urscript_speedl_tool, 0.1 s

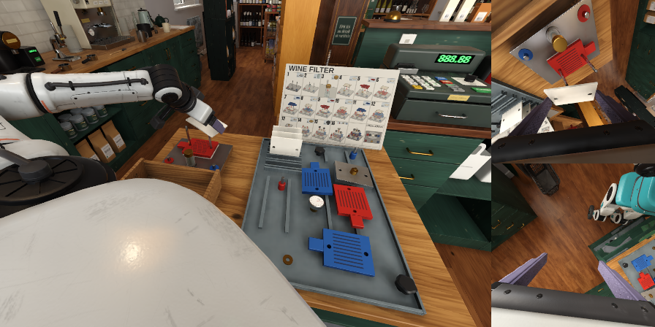R 482 85 -254, 0 100 0, -59 0 81, 128. L -129 343 607, 15 72 68, -82 -29 49, 109. Base. Head 54 41. Camera 504, 0 66 75, 100 0 0

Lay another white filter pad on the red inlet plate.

speedl(in_tool([0.000, 0.000, 0.000, 0.00, 0.00, 0.00]), a=5) # right
rq_move(0) # right
speedl(in_tool([0.032, 0.123, 0.003, 0.02, 0.01, -1.17]), a=5) # left
rq_move(58) # left
set_base([0.000, 0.000, 0.00])
set_head([0.00, 0.00])
